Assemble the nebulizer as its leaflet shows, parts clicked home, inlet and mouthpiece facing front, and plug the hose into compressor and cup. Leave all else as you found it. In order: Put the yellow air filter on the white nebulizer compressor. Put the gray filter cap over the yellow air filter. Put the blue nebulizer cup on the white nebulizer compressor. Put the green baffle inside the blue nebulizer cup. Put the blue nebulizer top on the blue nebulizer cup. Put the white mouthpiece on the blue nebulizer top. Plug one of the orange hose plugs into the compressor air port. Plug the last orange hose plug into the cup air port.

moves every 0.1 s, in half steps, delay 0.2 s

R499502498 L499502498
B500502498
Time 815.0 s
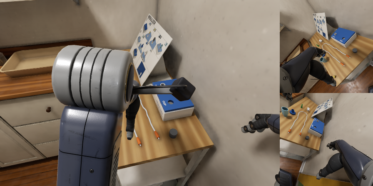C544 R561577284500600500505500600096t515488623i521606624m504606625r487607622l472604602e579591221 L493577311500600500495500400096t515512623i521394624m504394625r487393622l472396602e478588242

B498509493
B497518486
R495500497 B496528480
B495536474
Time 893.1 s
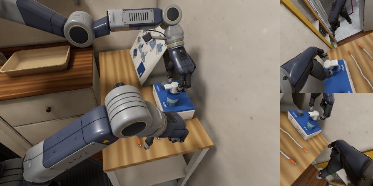C544 R516601309501600499587500549066t515491624i515601625m506544575r490540566l479539559e431589274 L532592359497600501456498590038t515479625i524427626m506426625r490460564l478461557e450546377

R493562551449506472500t501510489i501488483 L538478567496456495500t500496500i500500499m500505500
R491568556439504467500t501511484i501489485 L532536561496440493500t500501500i500502500m500501500
R493568557435504466500t501510487i501490490 L519594538495432491500t501494498i499507499m500502499r500500499l500500499
R494566554437504468500t501512492i501490498 L509618520495434491500t500499500i500504500m500501500l501500500
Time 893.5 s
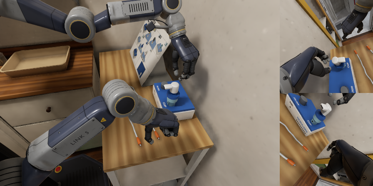C544 R516613317515594469589501546037t515510617i516580613m506544575r490540566l479539559e428590274 L539586369500600498436501576015t515468625i524436625m506439625r490460566l479461560e448547380

R495564550444504470500t501510497i501495500 L507608515498444492500t501493498i499502499m500504499
R496554541459502477500t500505499i500495500 L505584509500462494500t501487496i499504498m500507498r500500497l500499498
R497540530474502485500i500496500 L504560505501478496500t500501500i500499500m500500501r500500501l500500501
R499524515 L500532500501490497500t499505502i501499501m500498501r500500501l500500501
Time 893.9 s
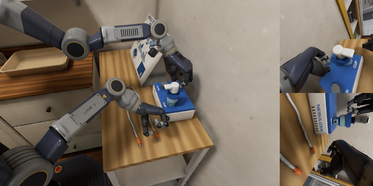C544 R515626327532566432590500543019t517523606i517570608m506544575r490540566l479539559e436587285 L541608374506600496409507541008t515464623i523441625m506441625r490460566l479461559e439563378

R499510503497500499500t501500500 L497512499
R497502499t501504500i500499500
Rt500501500i500498499
Rt500503500i500499500 L497504499
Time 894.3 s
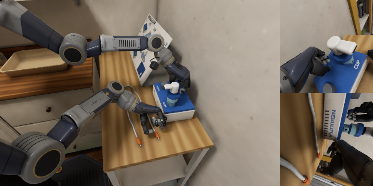C544 R516630330535558427591500542017t517523606i517567608m506544574r490540566l479539559e438585288 L542614374508600497407508535010t515466624i524440626m506440625r490460566l479461560e438564377

Rt500503499i501496498m500500499 L497514499
Rt500507498i501493497m500500497r500500497l500500498 L497524499
Rt500501500i500501500m501500500r500501500l500500501 L499524498
Rm500500501l500500501 L497524499
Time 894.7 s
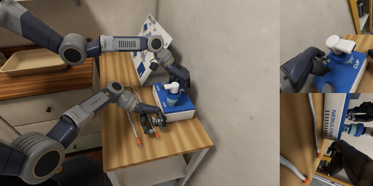C544 R515630330534559427591500542012t517527606i518565607m506544574r490540566l479539559e438585288 L542616374508600497407508535011t515466625i524440626m506440625r490460566l479461560e438564377

Rr500500502l500500501 L496526499
hold
hold
hold
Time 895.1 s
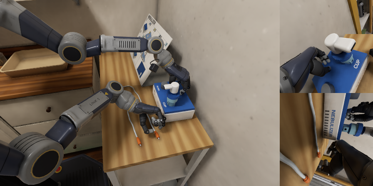C544 R515629330535559427591500542012t517528606i518566607m506544574r490540566l479539560e438585288 L542616374508600497407509535011t515467625i524440626m506440625r490460566l479461560e439563377

R504520499 L495528497
R506538498 L495532497
R504544501 L495536497t499499499
R503538501 L495538497
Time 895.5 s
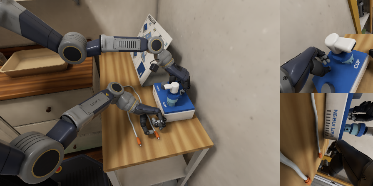C544 R515633329534559427591500542013t517527606i517567608m506544574r490540566l478539560e438585289 L542616374508600497407509535012t516467625i524440626m506440625r490460566l479461560e439563377

R503524501 L495542497
L495542497t499498500
L495544497t498497500
Rt501504500i500496500
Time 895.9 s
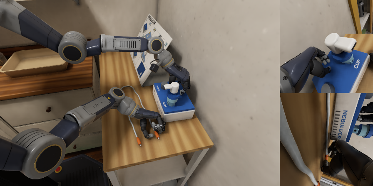C544 R515638330535559427591500542013t517527606i517567608m506544574r490540566l478539560e439584290 L542616374508600497407509535012t516468624i524440626m506440625r490460566l479461560e439562377

Rt501505500i500495500 L493546498t498496501
hold
Ri501495500 L495548497t497496501
Ri501495500
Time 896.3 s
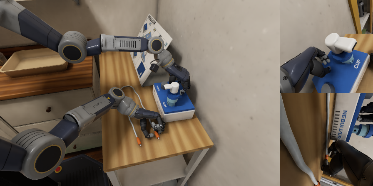C544 R515638330535559427591500542007t517531606i518563608m506544574r490540566l478539560e439584290 L542616375508600497407509534012t516467625i524440626m506440625r490460566l479461560e440562377

Rt500501500
Rt500502500i500495500 Lt497495499
Rt500503500i500495500
Rt500499500i500499500 Lt496495498
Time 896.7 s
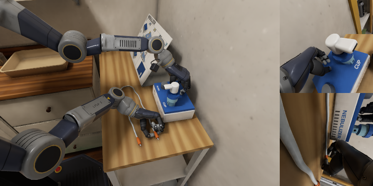C544 R515638330535559427591499542003t517533606i518559608m506544574r490540566l478539560e439584290 L543616374508600497407509534013t516468625i524440626m506440625r490460566l479461560e440562377

Rt501504498i501496497m500500499r500500498l500500499 Lt496495498
Rt501508495i502492494m500500497r500500497l501500497 L493550498t496494498
Rt501512494i502490493
Rt501509495i501491495m500500497r500500497
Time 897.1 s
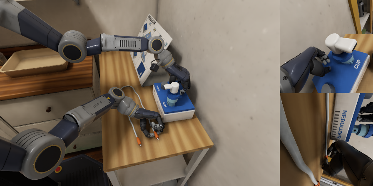C544 R515638330535559427591499542002t517534606i519557607m506544573r490540565l478539558e439584290 L542616374508600497407508534012t516467624i524440626m506440625r490460566l479461560e440562377

Rt501505497i501494497m500500497r500500497l501501497 Lt496494499
Rt501504498i501496498m500500497
Rm500500497r500500497
Rm500500497r500500497l500500498
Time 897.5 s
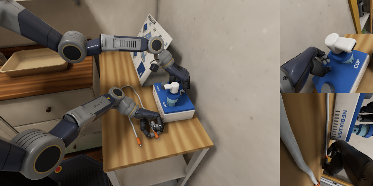C544 R515638330535559427591499542002t517534606i518558607m506544569r490540561l479540555e439584290 L542616374508600497407508534011t515466624i524440626m506440625r490460566l479461560e440562377

R504504501i501495498m500500497l500500498
R501488502t501506497i501493497m500500497r500501497l500500498 Lt496496499
R492472507501496502500i501493496m500500497l500501498
R466474524501480502500t501508496i501491496m500501498 Lt496498500
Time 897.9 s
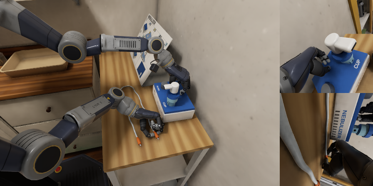C544 R515636330535559427591500542002t518534606i519558608m506544565r491540558l479540553e438584289 L542616374508600497407509534009t515464624i524440626m506440625r490460566l479461560e440562377

R445488539498464501500t501509496m500501498r499501499
R453498555498456501500t501510495l500501499 Lt497500501
R473502565500454500500t501509496r499501499 Lt497502501
R486504568500452500500r500502499 L495548497t498504502
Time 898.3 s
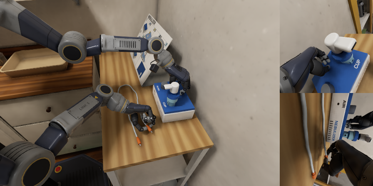C544 R506632338550559436578500562002t517534606i518557608m506545563r490541557l479541551e432588282 L542616374509600497407509534006t514461623i524440626m506440625r490460566l479461560e440562377

R490504566500450500500t501510495i502491495 Lt498505502
R491506564501450502500t501512494i502489494 Lt498506502
R492506561501452502500t502514492i503487492 Lt499507502
R497504562500452500500t502515491i503486491 L491550499t499508502
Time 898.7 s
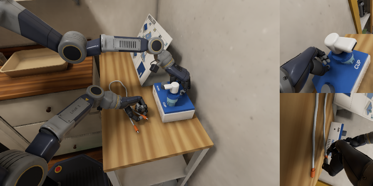C544 R503632353570559459551500586002t517534606i518557608m506545563r490543556l478542551e430589279 L543616374509600497407510534006t514461623i524440626m506440625r490460566l479461560e440562377

R501506563501450502500t502517490i503484490 Lt499508502
R510506564501450502500t503519489i504483489 Lt499509502
R516506568503450501500
R521506571503454501500i503483488 Lt500510503
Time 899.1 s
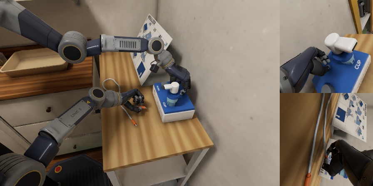C544 R502632368580559486516501599002t517534606i519557608m506545563r490543556l478542551e431589278 L543616374509600497407510534007t514462623i524440626m506440625r490460566l479461560e440562377

R526504569501458502500 Lt500511503
R533504550501470502500 Lt500511503
R536504528501484502500 Lt500512503
R525506511 Lt499513503
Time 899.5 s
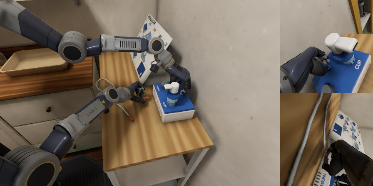C544 R507631382580559510487500599002t517534607i518557608m506545563r490543556l478542551e440586282 L543616375509600497407510534008t515463623i524440626m506440625r490460566l479461560e440562377

R511506503500498500500t502515491i503486491
R503506501t502510494i502490494m500501499r499501499 Lt499514503
Rt502509495i502492495
R504504501501498502500 Lt500515503
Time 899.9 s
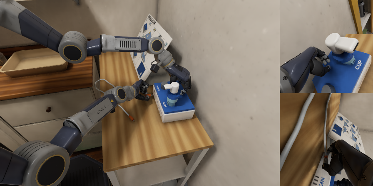C544 R509632384580558513484500599002t517534607i518557608m506545562r490543556l478542551e443584283 L543616374510600497407510534008t515464623i524440626m506440625r490460566l479461560e440562377

R508502504500494506500t501509495m500500501 L487552498
R512500505499488509500
R516502503500490506500 Lt499515504
R518504503t501511495i501490494r500500501 Lt499516504
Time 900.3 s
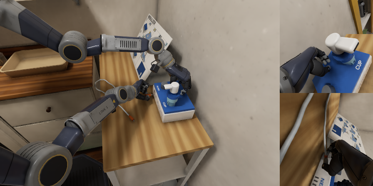C544 R510631384577561516479500598002t518534606i520557608m506546562r489544555l478542550e448583282 L543616375510599497407510534009t515464623i524440626m506440625r490460566l479461560e440562377

R514504504499498503500t501510495i501491495 L484554497
R516504503t501509495i501492495 Lt499516503
Ri501491495
Rt501510495i501490494 L485556499t499517502
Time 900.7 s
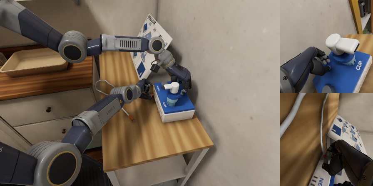C544 R513631385576562518477500597001t518535606i519556608m506546563r490543556l478542551e453580282 L544616374510599497407510534009t515465625i524440626m506440625r490460566l479461560e440562377

Rt501512494i502488493
Rt502513493i503486492
Rt502516491i504484489 Lt499517502
R506500500t502518490i504482488 Lt499518503
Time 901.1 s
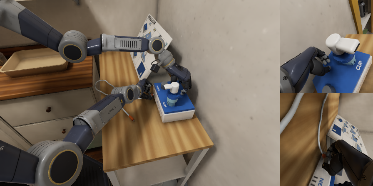C544 R513631385576562518477500597000t518536606i518557608m506546563r490543556l478542551e453580282 L544616374510599497407510534010t515465624i524440626m506440625r490460566l479461560e440562377

R506498500 Lt499518503
R506496500
R502498499t502514492i503487492
Lt499518503
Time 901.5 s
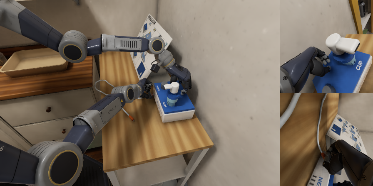C544 R513630385576562518477500597000t518541604i520551605m506546563r490543556l478542551e453580281 L544616374510599497407510534010t515466624i524440626m506440625r490460566l479461560e440562377

R503502501
Rt502516490i503486491
R503504501
Rt502515491m500500499r500500499
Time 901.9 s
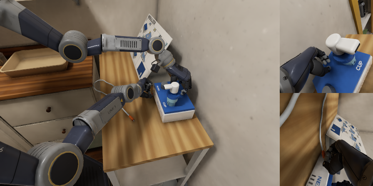C544 R513629385576562518477500597000t518541605i520550606m506546563r490543556l478542551e453580281 L544616374510599497407510534011t515466624i524440626m506440625r490460566l479461560e440562377

R499500503500502500500t501510493i502490494m500501497r500501498l500501499 Lt499518503
R497494505500506500500t500506495i501494496m500500498
R496496506499512498500t500503497i501498498m500499500r500500499l500500499
R494502508499518496500t499494499i499508500m500499505r500498504l501498503
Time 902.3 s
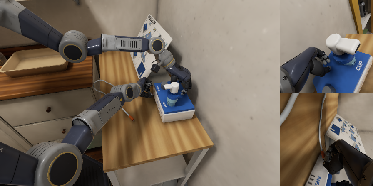C544 R513628385576562516479500598000t518541605i520550606m506546561r490544555l478543550e452581282 L544616374510599497407510534011t515466624i524440626m506440625r490460566l479461560e440562377

R494508506501522496500t499486502i498517502m500496509r500496506l501497508 Lt499518503
R494510506500522494500t499486501i497518502m500499508r500497510l501498507
R494508508500522494500t500488502m500500506l500499504
R497508509499522496500t500495500i499505500m500501506l500500502
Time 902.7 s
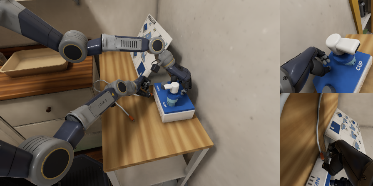C544 R511628386580560505494500600009t517529606i518565608m506543568r490540561l479540556e444583287 L544616374510599497407510534010t515466624i524440626m506440625r490460566l479461560e440562377

R497506509499522496500i500501500r500500502l500500502
R496506508500522494500t500501500i500499500
R497512505501516496500t500501500 Lt498518502
R503516503l501500501
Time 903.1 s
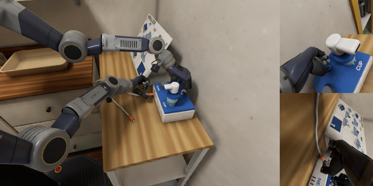C544 R509629387582557491510500599017t517525606i517569608m506543574r490540566l478540558e441582294 L544616374510599497407510534011t515466624i524440626m506440625r490460566l479461560e440562377

R506520500
R506524500t500501500i500499500
R506522500l500499501
R506520500
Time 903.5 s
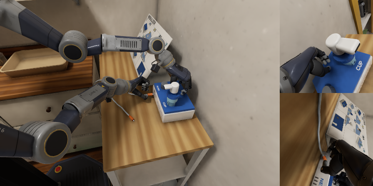C544 R510632387582556489513500599015t517526606i517568608m506544574r490540566l479540559e441581296 L544616374510599497407510534011t515466624i524440626m506440625r490460566l479461560e440562377

R506514500
hold
Lt499517503
R503506501
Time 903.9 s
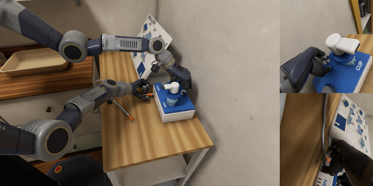C544 R510634387582556489513500599014t517526606i517568608m506544574r490540566l479539560e442580297 L544616374510599497407510534011t515466624i524440626m506440625r490460566l479461560e440562377

hold
Rt500501500i500498500
Rt500504500i500495500
hold
Rt501504500i501495500 Lt498516503
Ri501495500
Rt500502500i501495500
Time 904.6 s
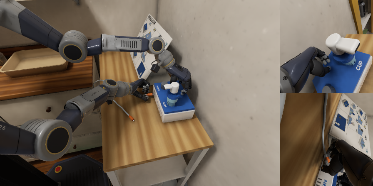C544 R510634387582556489513500599009t517529606i518564608m506543574r490540566l479539560e442580297 L544616374510599497407510534011t515466624i524440626m506440625r490460566l479461560e440562377

Rt500502500i501495500
Rt499503500i500495500
Rt500503500i500495500
Rt500504500i500495500
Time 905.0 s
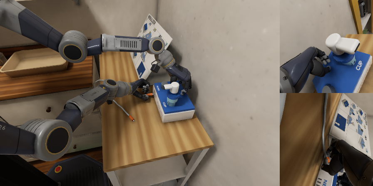C544 R510634387582556489513500599003t518532606i519558608m506544574r490540566l479539560e442580297 L544616374510599497407510534010t515466624i524440626m506440625r490460566l479461560e440562377

Rt500499500i500499499
Rt500502498i501496497m500500499r500500499l500501499
Rt501505496i502494495m500500497r500500497l501500497 Lt499516504
Rt501508496i502493496
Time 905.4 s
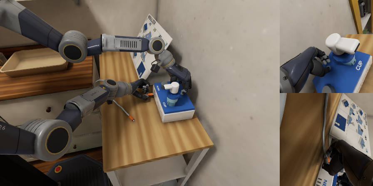C544 R510634387582556489513500599001t517534607i519555609m506543574r490540566l479539560e442580297 L544616374510599497407510534010t515465624i524440626m506440625r490460566l479461560e440562377

Rt501508497i501492496m500500497r500500497l501501497
Rm500500497r500500497l501501497
Rt501507497m500500497
Rt501508497i502492496m500500497r500500497l500500498 Lt499516502
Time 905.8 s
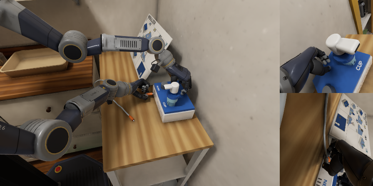C544 R510634387582556489513500599000t518536605i519553607m506543571r490540563l479540556e442580297 L544616374510599497407510534010t515465625i524440626m506440625r490460566l479461560e440562377

Rt501509496m500500497r500501497l500500498
Ri501491495m500500497l500500498
Ri498493496m500500497r500501497l500501498 Lt498517502
Rt500504499i497497499m500500497l500501498 Lt498517502
